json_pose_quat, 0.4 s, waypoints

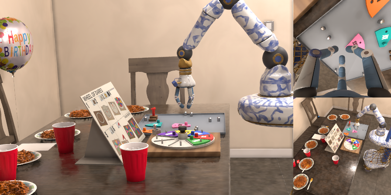R 470 -45 882, 0 2 -100, 48 -88 -2, 23, tips 0 -20 146, 17 10 147, -17 10 146. Base. Camera 304 2194 1292, 16 -97 -16, -99 -15 -5
{"arm": {"position": [0.470, -0.045, 0.882], "rotation": [0.009, -0.968, -0.250, -0.002], "gripper": 0.023, "thumb": [0.000, -0.020, 0.146], "index": [0.017, 0.010, 0.147], "middle": [-0.017, 0.010, 0.146]}, "base": [0.000, 0.000, 0.000]}

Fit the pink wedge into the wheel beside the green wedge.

{"arm": {"position": [0.476, -0.098, 0.824], "rotation": [0.004, -0.993, -0.121, 0.000]}}
